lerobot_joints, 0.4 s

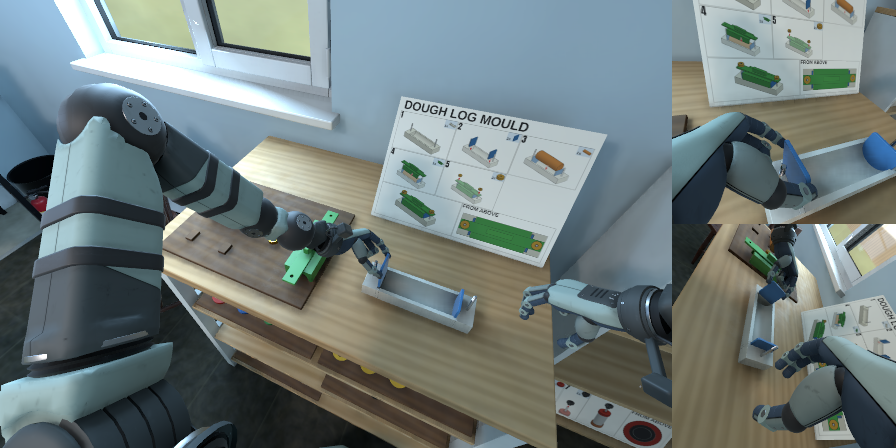R joints 148 52 33 123 28 -18 -75, 438 -177 958, 0 1 -100, 53 85 1, 44, tips 12 11 104, 20 67 105, 5 67 105, -9 34 56. L joints 129 31 9 116 -27 5 2, 494 96 893, -11 -81 -58, -98 1 19, 33, tips 13 -8 104, 13 -70 105, 6 -37 53, -8 -36 47. Torso joints 667. Base. Head 24 47. Camera 127 33 1400, 62 28 -73, 41 -91 0
{"right_j1.pos": 148.4, "right_j2.pos": 52.3, "right_j3.pos": 32.8, "right_j4.pos": 122.9, "right_j5.pos": 28.0, "right_j6.pos": -18.3, "right_j7.pos": -75.5, "right_grip.pos": 54, "right_thumb_x.pos": 12.4, "right_thumb_y.pos": 10.9, "right_thumb_z.pos": 104.3, "right_index_x.pos": 19.8, "right_index_y.pos": 67.4, "right_index_z.pos": 105.3, "right_middle_x.pos": 5.1, "right_middle_y.pos": 67.5, "right_middle_z.pos": 105.1, "right_ring_x.pos": -8.5, "right_ring_y.pos": 33.8, "right_ring_z.pos": 55.9, "left_j1.pos": 129.0, "left_j2.pos": 30.7, "left_j3.pos": 8.7, "left_j4.pos": 116.0, "left_j5.pos": -27.0, "left_j6.pos": 5.3, "left_j7.pos": 1.7, "left_grip.pos": 41, "left_thumb_x.pos": 13.0, "left_thumb_y.pos": -8.2, "left_thumb_z.pos": 104.5, "left_index_x.pos": 12.7, "left_index_y.pos": -69.7, "left_index_z.pos": 105.5, "left_middle_x.pos": 5.5, "left_middle_y.pos": -37.4, "left_middle_z.pos": 52.9, "left_ring_x.pos": -8.4, "left_ring_y.pos": -35.8, "left_ring_z.pos": 46.6, "t1.pos": 666.7, "forward.pos": 0.0, "left.pos": 0.0, "turn_left.pos": 0.0, "pan.pos": 24.4, "tilt.pos": 46.9}

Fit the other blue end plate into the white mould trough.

{"right_j1.pos": 148.4, "right_j2.pos": 52.3, "right_j3.pos": 32.8, "right_j4.pos": 122.8, "right_j5.pos": 28.0, "right_j6.pos": -18.3, "right_j7.pos": -75.5, "right_grip.pos": 54, "right_thumb_x.pos": 12.6, "right_thumb_y.pos": 10.8, "right_thumb_z.pos": 104.3, "right_index_x.pos": 19.8, "right_index_y.pos": 67.6, "right_index_z.pos": 104.9, "right_middle_x.pos": 5.1, "right_middle_y.pos": 67.3, "right_middle_z.pos": 105.1, "right_ring_x.pos": -8.5, "right_ring_y.pos": 34.5, "right_ring_z.pos": 55.4, "left_j1.pos": 127.2, "left_j2.pos": 31.5, "left_j3.pos": 8.8, "left_j4.pos": 117.1, "left_j5.pos": -29.3, "left_j6.pos": 8.9, "left_j7.pos": -3.1, "left_grip.pos": 22, "left_thumb_x.pos": 13.2, "left_thumb_y.pos": -20.0, "left_thumb_z.pos": 103.8, "left_index_x.pos": 13.6, "left_index_y.pos": -58.2, "left_index_z.pos": 104.7, "left_middle_x.pos": 5.5, "left_middle_y.pos": -36.9, "left_middle_z.pos": 53.6, "left_ring_x.pos": -8.3, "left_ring_y.pos": -35.4, "left_ring_z.pos": 47.4, "t1.pos": 666.7, "forward.pos": -0.1, "left.pos": 0.2, "turn_left.pos": 0.0, "pan.pos": 24.4, "tilt.pos": 46.9}
